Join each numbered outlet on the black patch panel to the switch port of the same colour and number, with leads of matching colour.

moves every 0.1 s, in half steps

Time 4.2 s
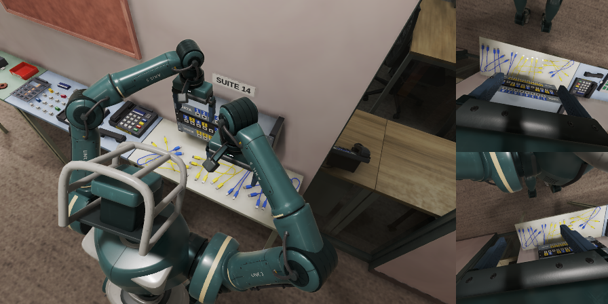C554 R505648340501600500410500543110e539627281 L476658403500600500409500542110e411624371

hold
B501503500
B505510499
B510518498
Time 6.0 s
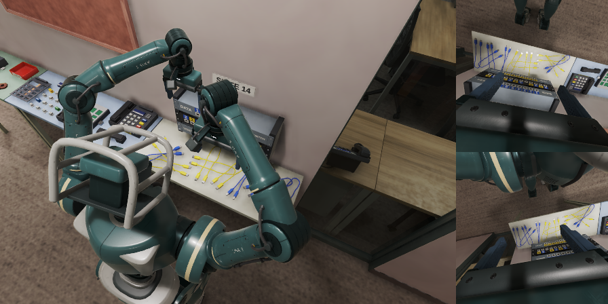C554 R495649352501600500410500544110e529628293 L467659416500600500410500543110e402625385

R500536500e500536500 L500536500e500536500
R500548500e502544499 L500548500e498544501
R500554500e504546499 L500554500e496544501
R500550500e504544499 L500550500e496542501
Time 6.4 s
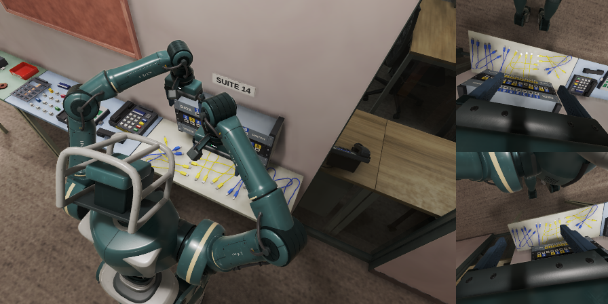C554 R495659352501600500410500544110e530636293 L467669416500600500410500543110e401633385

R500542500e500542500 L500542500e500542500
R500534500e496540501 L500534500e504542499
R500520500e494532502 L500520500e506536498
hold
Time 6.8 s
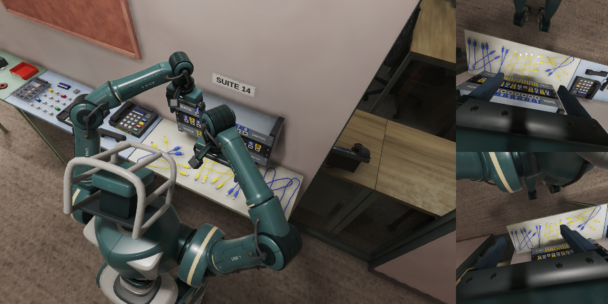C554 R495666352500600500410500544110e529645293 L467676416500600500410500543110e402642385

hold
hold
hold
hold
E494502
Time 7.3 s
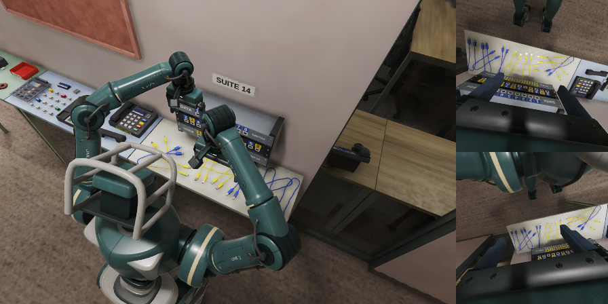C554 R495666352501600500410500544110e529645293 L467676416500600500410500543110e402642385

E480508
E468513
E469513
hold
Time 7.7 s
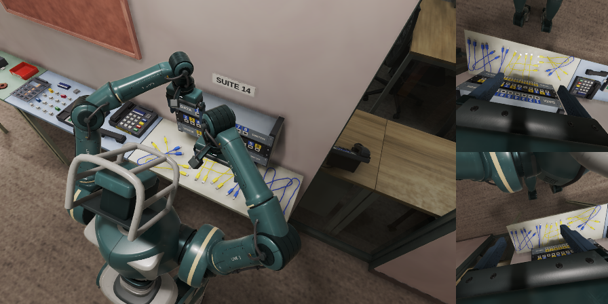C554 R495666352501600500410500544110e529645293 L467676416500600500410500543110e402642385

hold
hold
hold
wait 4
L505502497498498496500
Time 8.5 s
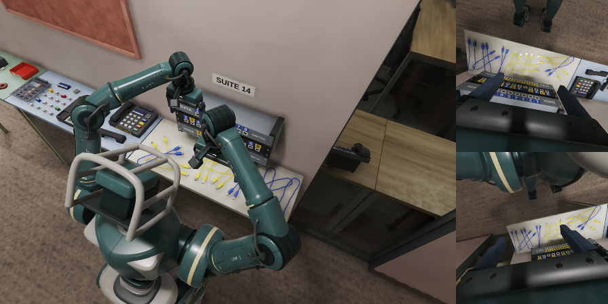C554 R495666352501600500410500544110e529645293 L467676416500600500410500543110e402642385

L512502497496496491500
L519504493491494486500
L528502489489492481500
L535500485486488476500
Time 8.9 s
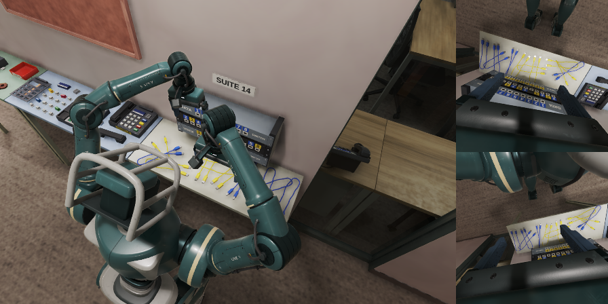C554 R495666352501600500410500544110e529645293 L472676414512599494408513538110e400643387

L542496482482484471500
L547492477475480468500e482504513
L552484475469476464500e478504515
L556472473464472462500e475508521
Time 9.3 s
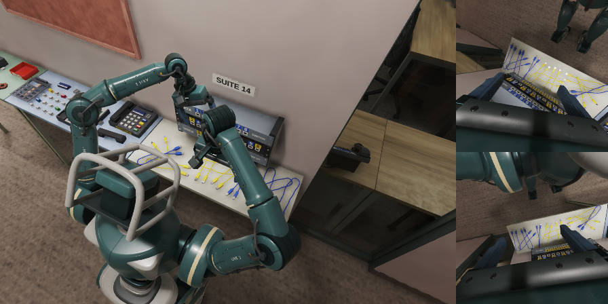C554 R495666352501600500410500544110e529645294 L483674409538590479411542517110e396644390

L558460472456468459500e470510526
L556446473446466457500e468512525
L550432480440462458500
L546418489429458459500
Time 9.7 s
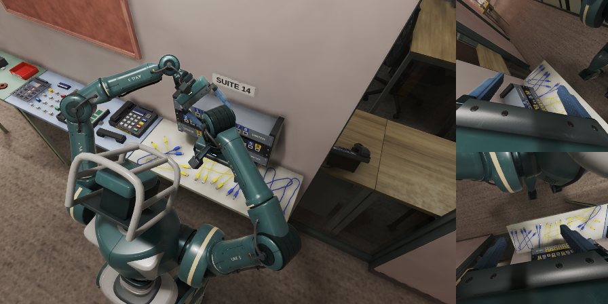C554 R495666352500600500410500544110e529645293 L494661404570561463429565472110e390646395

L537406502421456461500
L524396517414456464500
L512392534404456467500
L499396556396458468500
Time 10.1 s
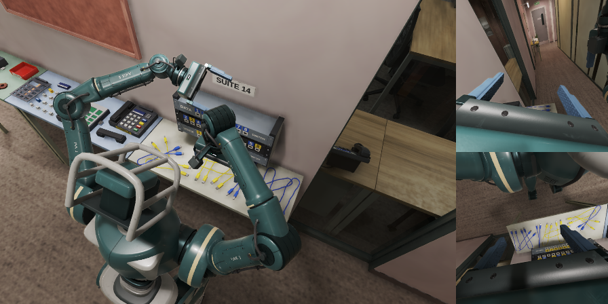C554 R495666352500600500410500544110e529645293 L499639409593513465463539416110e381650401

L484404577388460470500
L469420595382464473500
L457442608379468476500
L446468617376470478500
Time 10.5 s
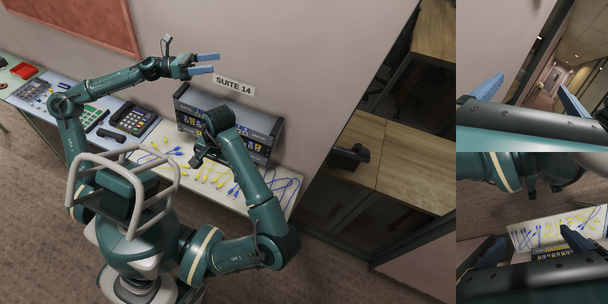C554 R495666352500600500410500544110e529645293 L491624430597476498488461409110e371657406

L440496618374472479500
L435524614372474480500
L431548600376476483500
L430568581382476486500
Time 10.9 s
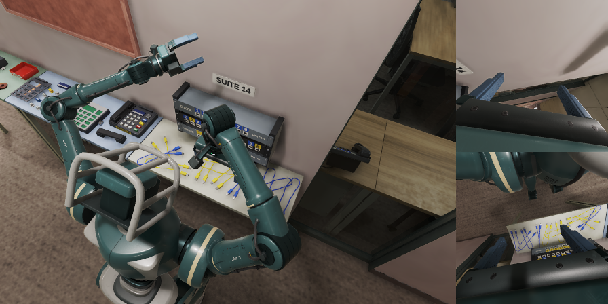C554 R495666352500600500410500544110e529645293 L477631452590480539489404476110e361665410

L430586563388476490500
L432602542392476493500
L432610520394478496500e462530499
L434614497399478498500e464532500
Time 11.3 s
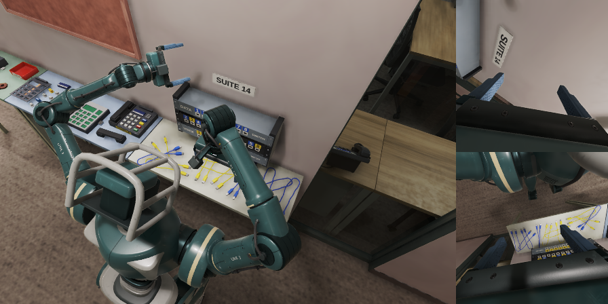C554 R495666352500600500410500544110e529645293 L462653459581516556481416551110e352671409

L433618477403478503500e463532498
L434612461410478508500e466528494
L433604448417480512500e468528493
L433596439424480513500e470528493
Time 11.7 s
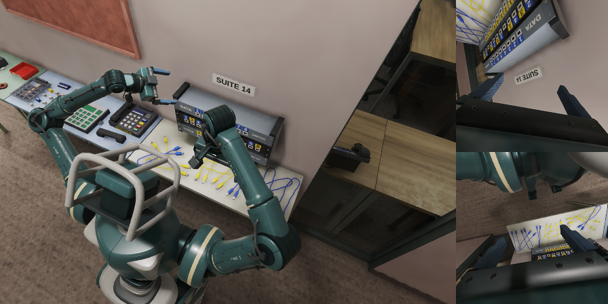C554 R495666352500600500410500544110e529645293 L447676450571554546472462588110e344678408

L431588436432480515500e473524491
L425584443439478521500
L420580468450470525500
L422572496465466524500e476508483
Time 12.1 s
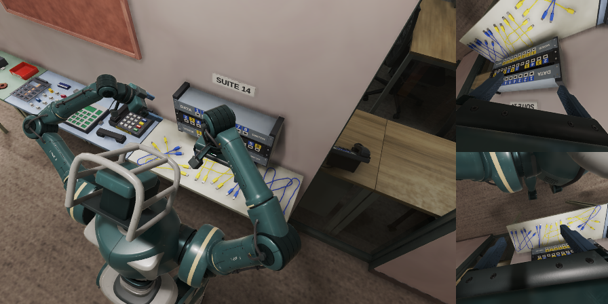C554 R495666352500600500410500544110e529645293 L431694440554579530457495590110e338684406

L432560511477468520500e480502481
L444548514484474517500e484504486
L452540510487478515500e486506489
L460532509490480512500e488504490
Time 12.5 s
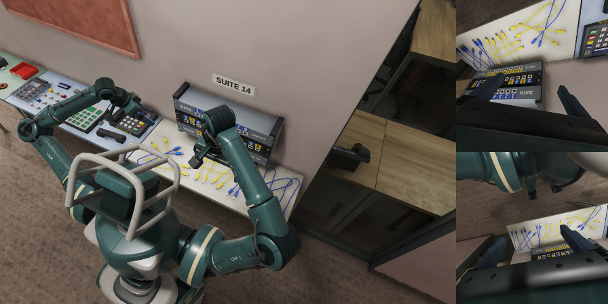C554 R495666352501600500410500544110e529645293 L419704442539587529441499581110e334685402

L467526505493484508500e492504493
L477520502495488507500e493504495
L485512501495492504500e496500497
L492506502
